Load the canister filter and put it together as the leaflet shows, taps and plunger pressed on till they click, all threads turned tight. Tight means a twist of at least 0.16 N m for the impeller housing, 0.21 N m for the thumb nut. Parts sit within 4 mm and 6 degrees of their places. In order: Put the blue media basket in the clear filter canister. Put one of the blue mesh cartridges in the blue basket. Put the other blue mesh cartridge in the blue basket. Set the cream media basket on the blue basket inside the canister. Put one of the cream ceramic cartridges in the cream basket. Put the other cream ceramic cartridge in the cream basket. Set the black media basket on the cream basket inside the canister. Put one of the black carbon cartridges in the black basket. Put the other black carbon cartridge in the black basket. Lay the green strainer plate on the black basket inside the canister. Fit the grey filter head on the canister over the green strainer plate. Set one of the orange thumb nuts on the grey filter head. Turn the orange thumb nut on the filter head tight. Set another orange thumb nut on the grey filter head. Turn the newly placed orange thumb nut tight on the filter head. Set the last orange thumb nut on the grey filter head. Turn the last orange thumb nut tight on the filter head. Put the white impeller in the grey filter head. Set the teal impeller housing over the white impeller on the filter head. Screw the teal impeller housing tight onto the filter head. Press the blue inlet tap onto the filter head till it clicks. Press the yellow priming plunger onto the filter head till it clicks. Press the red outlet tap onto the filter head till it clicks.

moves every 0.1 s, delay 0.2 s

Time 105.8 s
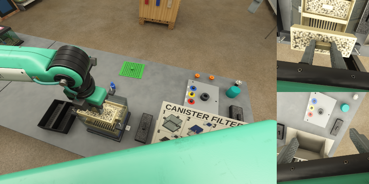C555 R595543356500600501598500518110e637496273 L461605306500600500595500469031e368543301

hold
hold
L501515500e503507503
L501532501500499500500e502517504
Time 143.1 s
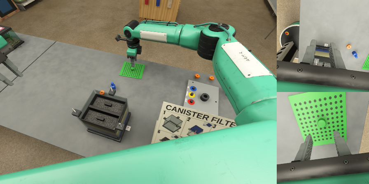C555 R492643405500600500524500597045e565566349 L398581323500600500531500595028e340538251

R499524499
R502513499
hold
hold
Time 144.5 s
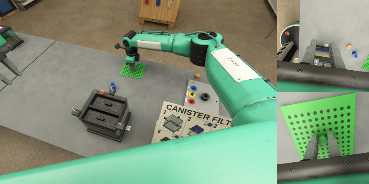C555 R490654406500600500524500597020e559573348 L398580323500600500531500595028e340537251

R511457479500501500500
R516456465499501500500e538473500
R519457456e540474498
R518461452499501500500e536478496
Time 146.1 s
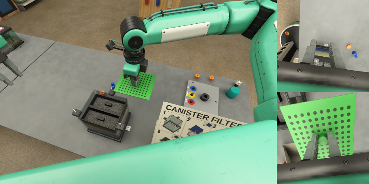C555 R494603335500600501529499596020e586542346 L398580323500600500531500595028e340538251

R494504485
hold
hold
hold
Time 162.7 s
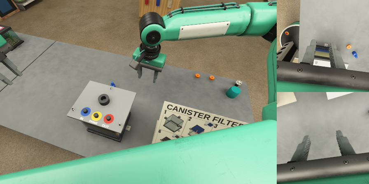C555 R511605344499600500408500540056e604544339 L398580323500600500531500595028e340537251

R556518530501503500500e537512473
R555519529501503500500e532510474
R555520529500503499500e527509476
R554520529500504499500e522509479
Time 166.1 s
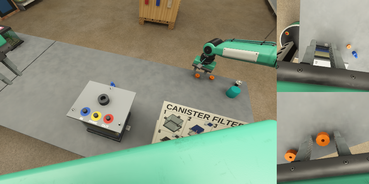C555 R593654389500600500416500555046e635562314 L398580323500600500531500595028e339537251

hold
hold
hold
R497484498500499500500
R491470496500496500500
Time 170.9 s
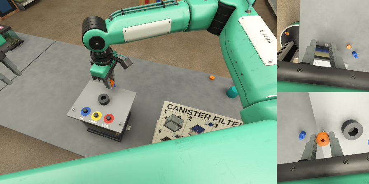C555 R470604335500600500468500405026e562543350 L398580323500600500531500595028e340537251

hold
R501500499
hold
R501501499
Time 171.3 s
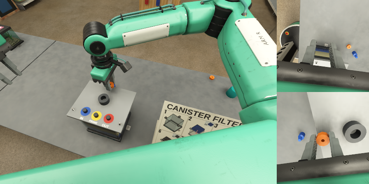C555 R470607335500600500467500405026e561544350 L398579323500600500531500595028e340537251

R502504499
R502505499500512500500
R501502499500535500500e499498500
R501500500501552500500
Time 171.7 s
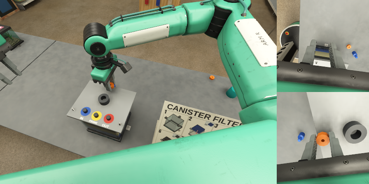C555 R470608335500600500468500405026e561545350 L398580323500600500531500595028e340537251

R501500500501557500500
R501500500500557500500e500499500
R501500500500558500500
R501500500501558499500e499496500
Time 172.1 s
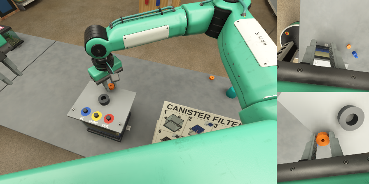C555 R470609335500600500417500444026e561545350 L398580323500600500531500595028e340537251

R501500500501557499500
R501500500501557499500e499496500
R501500500500557499500
R501500500500558499500e497494499
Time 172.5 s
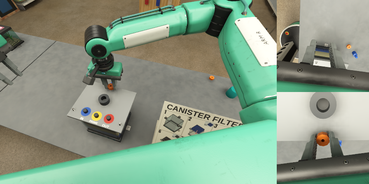C555 R470609335499600500403499526026e561544350 L398580323500600500531500595028e340537251

R502500500501558499500
R502500500501558499500
R502500500500557500500e500497500
R502500500501557500500
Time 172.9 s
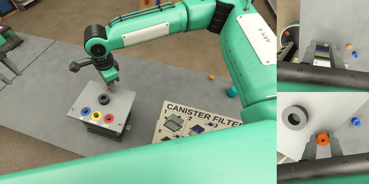C555 R470608335500600500456500590026e561540350 L398580323500600500531500595028e340537251

R502500500501557500500
R502500500500558500500e498495499
R502500500500557499500
R502500500501557499500
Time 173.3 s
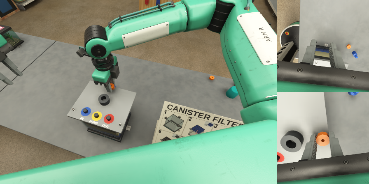C555 R470609335500600500538500592026e561540350 L398580323500600500531500595028e340537251

R502500500501557500500e498494499
R502500500501558500500
R502500500501558499500
R502500500501557499500e498493499
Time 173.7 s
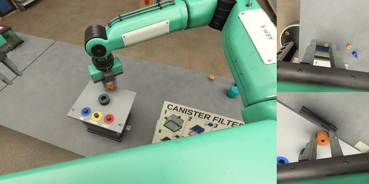C555 R470609335499600500595501533026e560537349 L398580323500600500531500595028e340537251

R502500499501557499500
R502500499500557499500e496491498
R502500500500558500500
R502500500500545500500
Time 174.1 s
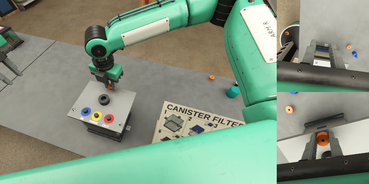C555 R470609335500600500587500450026e560534349 L398580323500600500531500595028e340537251

R502500500500522500500
hold
hold
R501500500501499500510
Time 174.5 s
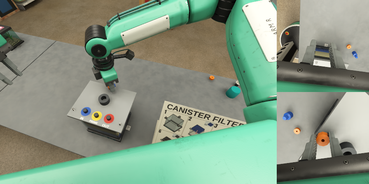C555 R470609335500600500542500409026e559531348 L398580323500600500531500595028e340537252

R501500500501494500500
R501500499500476500500
R501499498499456500500e499505501
R501498499499446500500
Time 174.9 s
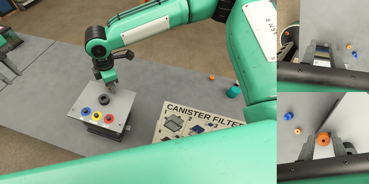C555 R470609335500600500544501410036e559531348 L398580323500600500531500595028e340537251

R501498499500443500500
R501499499500443500500
R501499499500444501500e500507501
R501499499499444501500
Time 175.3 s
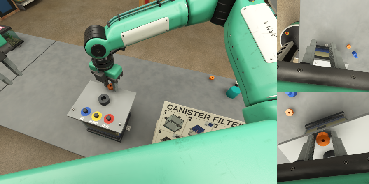C555 R470609335500600500593500462036e560534349 L398580323500600500531500595028e340537251

R502499499499444500500
R502500499500444500500e499506501
R501500499500442500500
R501499499500442500500 L501499499
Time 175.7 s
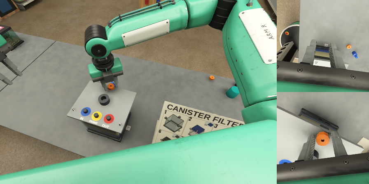C555 R470609335500600500590500543036e560538349 L398580323500600500531500595028e340537251

R501499499500443500500e501507501
R501499499500443500500
R501499499499443500500e499503500
R501499499499443500500
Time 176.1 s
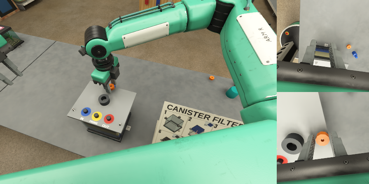C555 R470609335500600500528500596036e561540350 L398580323500600500531500595028e340537251

R501499499500444501500
R501499499500444501500e501506501
R501500499500444500500
R501500499500443500500e498502500
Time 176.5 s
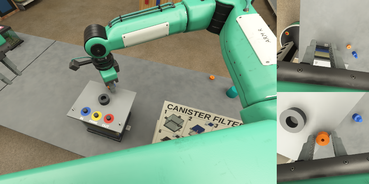C555 R470608335500600500447500585036e561541350 L398580323500600500531500595028e340537251

R501500499499443500500
R501498500500443500500
R501499500500444501500e501505501
R502499499499443501500
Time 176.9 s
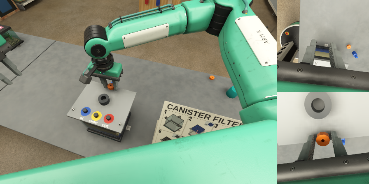C555 R470609335500600500401500517036e561543350 L398580323500600500531500595028e340537251

R502499499499444500500
R501500499500443500500e499502500
R500500499500444501500
R501499499500443501500
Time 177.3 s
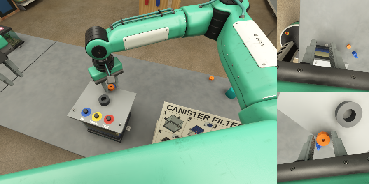C555 R470610335500600500421500438036e561546350 L398581323500600500531500595028e340538251

R502498499500447500500e499501500
R502499499500466500500
hold
hold
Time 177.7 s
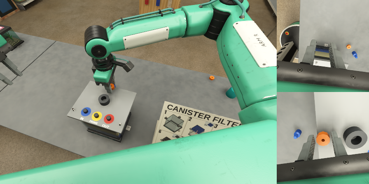C555 R470609335500600500492500400036e561546350 L398580323500600500531500595028e340537251

R501499499500500500500
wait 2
R501499499500501500482
R501499499500506500500
R501500499500525500500
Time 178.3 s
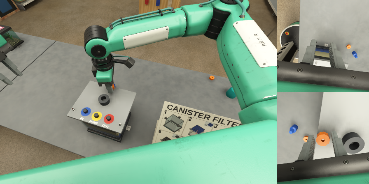C555 R470609335500600500502500400036e561546350 L398580323500600500531500595028e340537251

R501500499500545500500
R501500500501555500500e500498500
R501500500501557500500
R501500500501557500500e500497500
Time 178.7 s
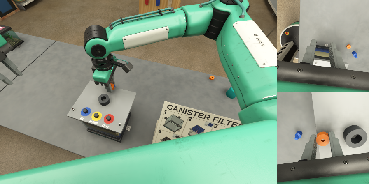C555 R470609335500600500468500405026e561546350 L398580323500600500531500595028e340537251

R501500500501557500500
R501500500501557499500e499496500
R501500500501556499500
R501500500501557499500e496494499
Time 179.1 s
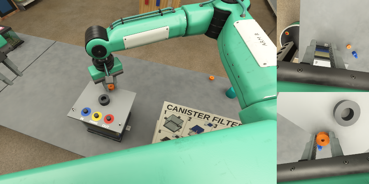C555 R470610335499600499408499461026e561545350 L398581323500600500531500595028e340538251

R501500500501557499500
R502500500501557499500
R502500500501556499500
R502500500500556499500e498496500
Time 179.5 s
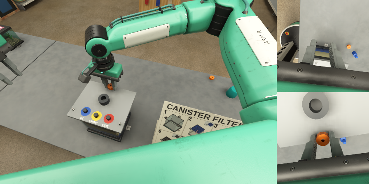C555 R470609335499600500410499543026e561543350 L398580323500600500531500595028e340537251

R502500500500557499500
R502500500500558499500e496494499
R502500500500557499500
R502500500500556499500
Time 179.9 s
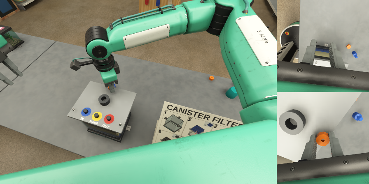C555 R470610335499600500471500596026e561542350 L398581323500600500531500595028e340538251

R502500500500556499500e496494499
R502500500500557499500
R502500500500556499500
R502500500501557499500
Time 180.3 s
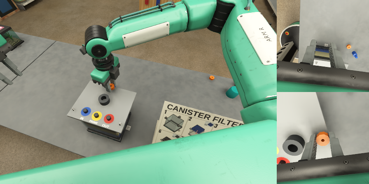C555 R470609335499600500552500585026e561539350 L398580323500600500531500595028e340537251

R502500500501558499500e497493499
R502500500501557500500
R502500500501557499500
R502500500501557499500e497494499
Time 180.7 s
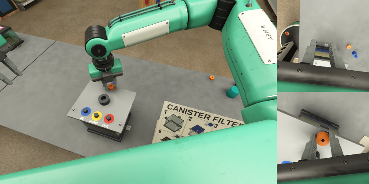C555 R470609335500600500598500518026e560537349 L398580323500600500531500595028e340537251

R502500500501556499500
R502500500501557499500e496490498
R502500500501553499500
R502500500500534499500
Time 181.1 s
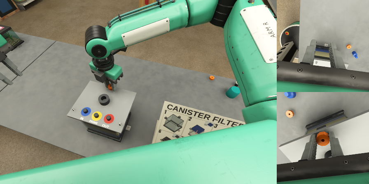C555 R470609335499600500579500439026e560535349 L398580323500600500531500595028e340537251

hold
R501500500500502500500
hold
hold
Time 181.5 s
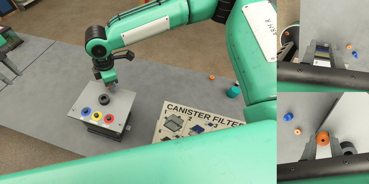C555 R470609335500600500540500408026e559532349 L398580323500600500531500595028e340537252

R501500500500499500510
R502500500500494500509
R502500500500476500500
R501499499500456500500e499506501
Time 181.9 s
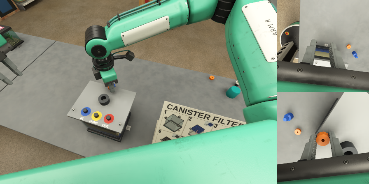C555 R470609335500600500540500408036e559532348 L398580323500600500531500595028e340537251

R501498498500445500500
R501498498500443500500
R501499499499443500500e501508502
R501500499499444500500
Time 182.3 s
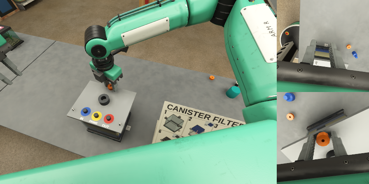C555 R470609335500600500587500451035e560534349 L398580323500600500531500595028e340537251

R501499499500444500500e500506501
R501499499500444500500
R501499499500443500500e500506501
R501500499499443500500
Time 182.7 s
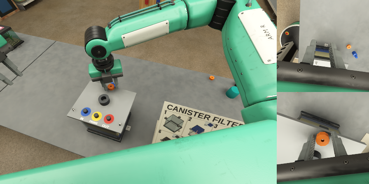C555 R470609335500600500595500532035e560537349 L398580323500600500531500595028e340537251

R501499499499443500500e501505501
R501499499499443501500
R501499499500443501500
R502500499500444500500e498503500
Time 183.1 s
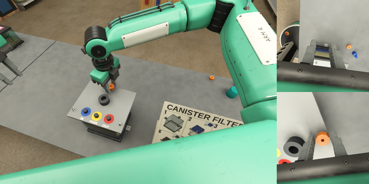C555 R470609335500600500538500592035e560540350 L398580323500600500531500595028e340537251

R501499499500443500500
R500499499500443500500
R501499499500443500500e501505501
R502499500500443501500
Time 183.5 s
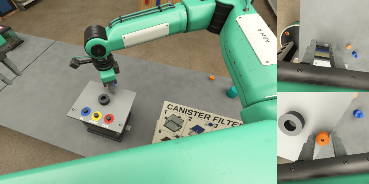C555 R470609335500600500457500590035e561541350 L398580323500600500531500595028e340537251

R502499500499443501500
R501500499499443500500e498503500
R501500499500443500500
R501499499500443501500
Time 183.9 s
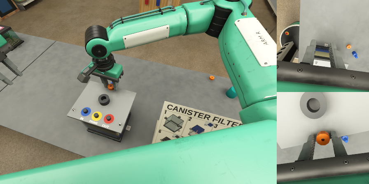C555 R470609335500600499404500528035e561544350 L398580323500600500531500595028e340537251

R501499499500443501500e499504500
R501499499500443500500
R501499499500443500500
R501499499499443500500e501503501
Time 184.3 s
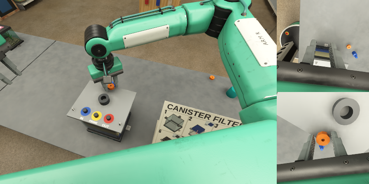C555 R470609335500600500415500447035e561544350 L398579323500600500531500595028e340537251

R501499499499442501500
R501499499500447501500
R502501499500467500500
hold
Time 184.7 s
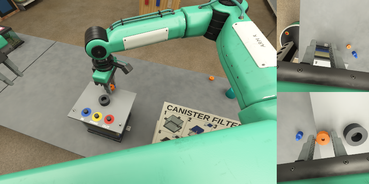C555 R470610335500600500483500401035e561547350 L398581323500600500531500595028e340538251

hold
hold
R501499499500501500483
R501499499500505500500
R501499499501525500500e501497500
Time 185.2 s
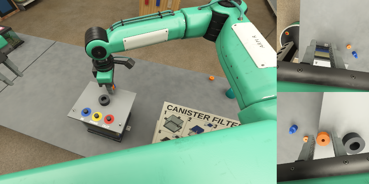C555 R470610335500600500503500400035e561548350 L398581323500600500531500595028e340538251

R501499499501545500500
R501499500501554500500e501497500
R501499500501556500500
R501499500501557500500e500497500
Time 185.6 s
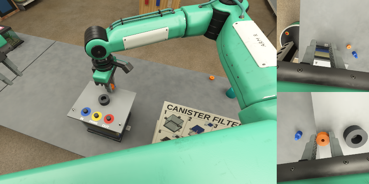C555 R470609335500600500468500405026e561546350 L398580323500600500531500595028e340537251

R501499500501557500500
R501499500501557500500e497495499
R501499500501557499500
R501499500501557499500
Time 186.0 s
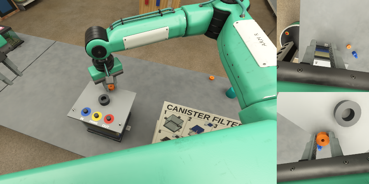C555 R470610335500600500408500460026e561546350 L398580323500600500531500595028e340537251

R501499500500557500500e500496500
R501499500500557500500
R501499500501557499500
R502499500501557499500e499497500
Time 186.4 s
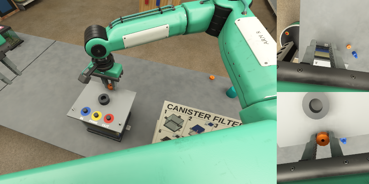C555 R470609335500600500409500542026e561543350 L398580323500600500531500595028e340537251

R501499500501556500500
R501499500501556500500e498494499
R502499500500557500500
R501499500500558500504
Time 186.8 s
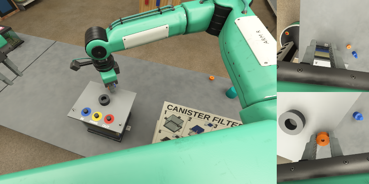C555 R470610335500600500471500596026e561543350 L398581323500600500531500595028e340538251

R502499500501556500500e500496500
R502499500501557500500
R502499500501557499500e497493499
R502499500501557499500
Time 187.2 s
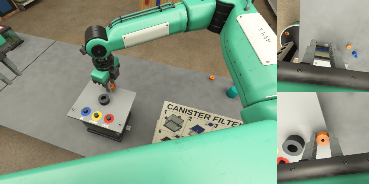C555 R470610335500600500551500586025e561540350 L398580323500600500531500595028e340537251

R502499500501558499500e498493499
R502499500501557499500
R502499500501556499500e497493499
R502499500501556499500
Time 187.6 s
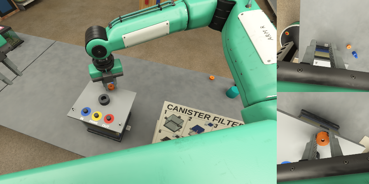C555 R470610335499600500598501518025e560538349 L398580323500600500531500595028e340537251

R502499500500557499500e498493499
R502499500500557499500
R502499500500554499500
R502499500500533499500e498496499
